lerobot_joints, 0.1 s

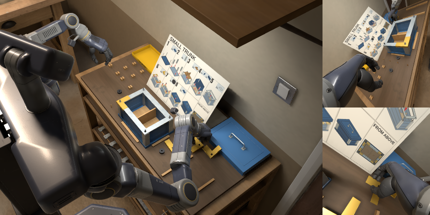R joints 23 51 -78 72 25 -66 52, 582 -76 35, -8 0 -100, 100 0 -8, 20, tips 15 29 124, 23 64 125, 6 64 124, -10 40 62, -21 40 56. L joints 94 85 -89 85 115 -68 -55, 415 452 218, 0 0 -100, -76 65 0, 33, tips 15 -22 124, 24 -70 125, 6 -71 125, -10 -40 66, -21 -39 60. Torso joints 653. Base. Camera -33 -646 1222, 38 53 -76, 81 -59 0
{"right_j1.pos": 22.8, "right_j2.pos": 51.0, "right_j3.pos": -78.0, "right_j4.pos": 71.6, "right_j5.pos": 24.6, "right_j6.pos": -65.6, "right_j7.pos": 51.7, "right_grip.pos": 21, "right_thumb_x.pos": 15.3, "right_thumb_y.pos": 28.8, "right_thumb_z.pos": 123.9, "right_index_x.pos": 23.5, "right_index_y.pos": 63.8, "right_index_z.pos": 124.9, "right_middle_x.pos": 6.1, "right_middle_y.pos": 63.7, "right_middle_z.pos": 124.0, "right_ring_x.pos": -9.9, "right_ring_y.pos": 40.1, "right_ring_z.pos": 62.2, "right_little_x.pos": -20.8, "right_little_y.pos": 39.6, "right_little_z.pos": 56.0, "left_j1.pos": 94.2, "left_j2.pos": 85.5, "left_j3.pos": -88.6, "left_j4.pos": 84.9, "left_j5.pos": 115.2, "left_j6.pos": -68.0, "left_j7.pos": -55.4, "left_grip.pos": 34, "left_thumb_x.pos": 14.6, "left_thumb_y.pos": -22.5, "left_thumb_z.pos": 124.4, "left_index_x.pos": 24.1, "left_index_y.pos": -70.3, "left_index_z.pos": 125.2, "left_middle_x.pos": 6.1, "left_middle_y.pos": -70.6, "left_middle_z.pos": 124.7, "left_ring_x.pos": -9.7, "left_ring_y.pos": -40.0, "left_ring_z.pos": 66.0, "left_little_x.pos": -21.5, "left_little_y.pos": -39.0, "left_little_z.pos": 59.5, "t1.pos": 652.9, "forward.pos": 0.0, "left.pos": 0.0, "turn_left.pos": 0.0}

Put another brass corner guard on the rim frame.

{"right_j1.pos": 22.9, "right_j2.pos": 51.8, "right_j3.pos": -77.2, "right_j4.pos": 72.5, "right_j5.pos": 25.7, "right_j6.pos": -67.2, "right_j7.pos": 51.0, "right_grip.pos": 0, "right_thumb_x.pos": 16.1, "right_thumb_y.pos": 40.0, "right_thumb_z.pos": 121.3, "right_index_x.pos": 22.9, "right_index_y.pos": 59.0, "right_index_z.pos": 123.4, "right_middle_x.pos": 6.0, "right_middle_y.pos": 60.7, "right_middle_z.pos": 123.0, "right_ring_x.pos": -10.0, "right_ring_y.pos": 40.1, "right_ring_z.pos": 59.4, "right_little_x.pos": -20.3, "right_little_y.pos": 39.4, "right_little_z.pos": 53.8, "left_j1.pos": 94.4, "left_j2.pos": 85.5, "left_j3.pos": -88.5, "left_j4.pos": 85.0, "left_j5.pos": 115.2, "left_j6.pos": -68.1, "left_j7.pos": -55.4, "left_grip.pos": 35, "left_thumb_x.pos": 14.7, "left_thumb_y.pos": -22.3, "left_thumb_z.pos": 124.4, "left_index_x.pos": 24.1, "left_index_y.pos": -70.4, "left_index_z.pos": 125.2, "left_middle_x.pos": 6.1, "left_middle_y.pos": -70.6, "left_middle_z.pos": 124.7, "left_ring_x.pos": -9.8, "left_ring_y.pos": -40.0, "left_ring_z.pos": 65.9, "left_little_x.pos": -21.3, "left_little_y.pos": -38.9, "left_little_z.pos": 59.6, "t1.pos": 652.8, "forward.pos": 0.0, "left.pos": 0.0, "turn_left.pos": 0.0}
